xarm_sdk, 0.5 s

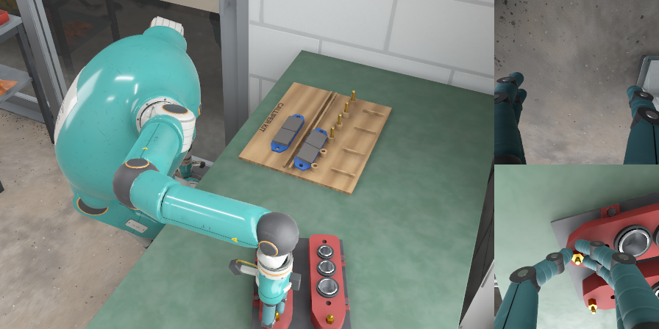R 289 -714 919, 0 0 -100, 35 94 0, 6, tips 0 -13 146, 12 6 147, -12 15 147. L 85 353 217, 0 0 -100, 0 -100 0, 126, tips 0 75 145, 12 -74 147, -12 -74 147. Base. Camera 191 -1252 1812, 7 73 -68, 100 -10 0
right.set_servo_cartesian([289.2, -714.0, 919.3, -179.9, 0.2, 159.3])
right.set_gripper_position(43)
right.move_thumb(0.0, -13.1, 145.5)
right.move_index(11.5, 6.3, 146.6)
right.move_middle(-11.5, 14.5, 146.6)
left.set_servo_cartesian([85.2, 353.5, 217.1, -179.7, 0.1, 0.0])
left.set_gripper_position(850)
left.move_thumb(0.0, 75.1, 145.4)
left.move_index(11.5, -74.1, 146.5)
left.move_middle(-11.5, -74.1, 146.5)
base.move(0.0, 0.0, 0.0)

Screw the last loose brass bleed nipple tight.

right.set_servo_cartesian([292.3, -710.0, 919.0, -179.7, 0.1, 118.8])
right.set_gripper_position(0)
right.move_thumb(0.0, -1.4, 141.5)
right.move_index(11.5, 1.3, 143.2)
right.move_middle(-11.5, 5.4, 143.4)
left.set_servo_cartesian([85.1, 353.5, 217.1, -179.7, 0.1, 0.0])
